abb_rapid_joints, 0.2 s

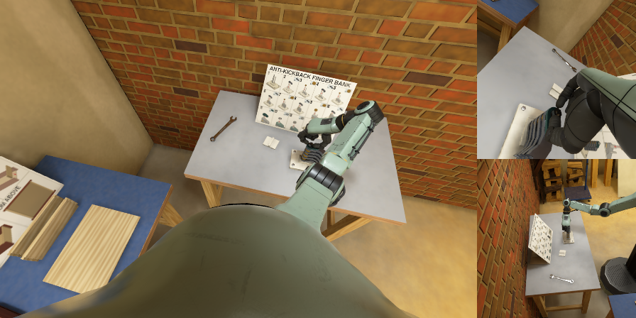R joints 37 47 49 37 -102 -96, 648 -284 981, 0 0 -100, 42 91 0, 8, tips 23 37 128, 24 76 130, 8 52 89, -13 48 80. Torso joints 743. Base. Camera 99 4 1709, 53 3 -85, 5 -100 0
MoveAbsJ [37.1,47.4,48.8,37.1,-102.2,-96.1], vmax, fine, tool0;
g_MoveTo 8.0;
Set_thumb [22.8,37.0,128.4];
Set_index [24.0,76.2,130.2];
Set_middle [7.7,52.0,89.5];
Set_ring [-13.4,48.5,79.7];
Set_torso [743.4];
Set_base [0.0,0.0,0.0];

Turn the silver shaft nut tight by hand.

MoveAbsJ [37.2,46.5,50.6,37.4,-101.8,-94.0], vmax, fine, tool0;
g_MoveTo 2.4;
Set_thumb [22.7,40.5,128.5];
Set_index [24.0,71.7,130.2];
Set_middle [7.6,52.1,89.6];
Set_ring [-13.4,48.4,79.5];
Set_base [-0.1,0.0,0.0];
